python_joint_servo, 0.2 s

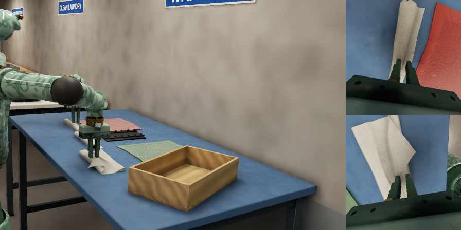R joints 108 64 -113 121 -121 89 -59, 425 -293 37, -1 0 -100, -100 0 1, 14. L joints 80 49 -72 89 112 -111 -17, 552 304 38, 1 0 -100, 100 -1 1, 14. Torso joints 258. Base. Camera -99 -1630 496, 54 82 -20, 84 -54 6
right.servo_j([1.886, 1.113, -1.964, 2.104, -2.116, 1.548, -1.034])
right.gripper.move(0.014)
left.servo_j([1.400, 0.851, -1.254, 1.546, 1.961, -1.940, -0.293])
left.gripper.move(0.014)
torso.move(0.258)
base.move(0.000, 0.000, 0.000)

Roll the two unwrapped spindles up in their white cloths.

right.servo_j([1.875, 1.113, -1.967, 2.103, -2.123, 1.536, -1.027])
left.servo_j([1.399, 0.850, -1.254, 1.545, 1.960, -1.939, -0.294])
